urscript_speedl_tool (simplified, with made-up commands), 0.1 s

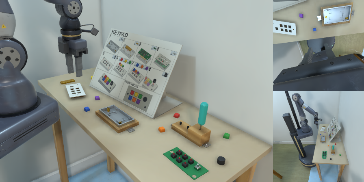R -219 324 841, 0 100 -2, 73 -1 -68, 42. Camera 1308, 1 43 90, 100 -1 0

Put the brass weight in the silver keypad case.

speedl(in_tool([0.094, -0.238, 0.067, 0.03, 0.08, 0.22]), a=5)
rq_move(157)
